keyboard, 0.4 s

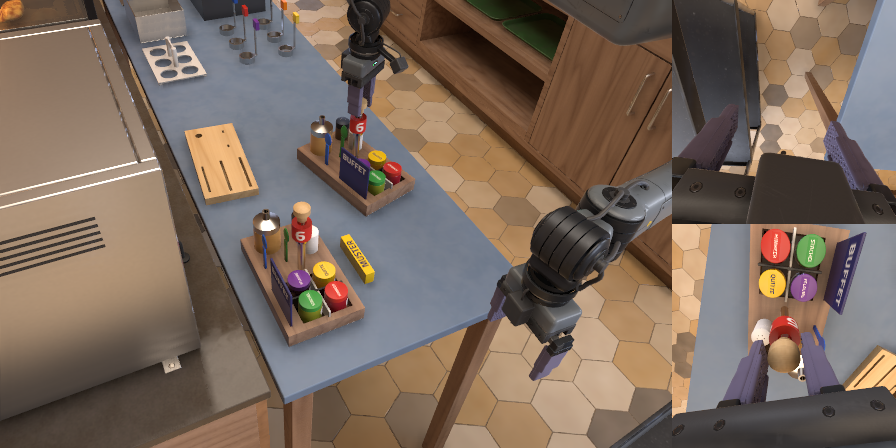R 86 665 1021, 0 100 1, -53 1 -84, 36. L 299 672 440, 0 100 0, -38 0 92, 94. Base. Camera 851, 4 71 70, 100 -5 0

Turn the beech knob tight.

R> x36
